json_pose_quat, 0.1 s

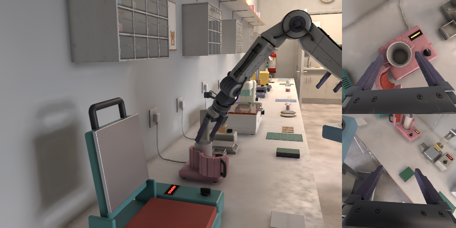R 587 -22 333, 6 74 -68, 100 0 9, 80. L 661 568 165, 47 17 -87, 32 -95 -1, 80. Camera -390 1199 501, 89 -41 -19, -42 -91 -2
{"right": {"position": [0.587, -0.022, 0.333], "rotation": [0.255, -0.634, -0.661, -0.312], "gripper": 0.080}, "left": {"position": [0.661, 0.568, 0.165], "rotation": [0.046, -0.953, -0.156, -0.254], "gripper": 0.080}}

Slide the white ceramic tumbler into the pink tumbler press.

{"left": {"position": [0.642, 0.561, 0.211], "rotation": [0.044, -0.954, -0.157, -0.253]}}
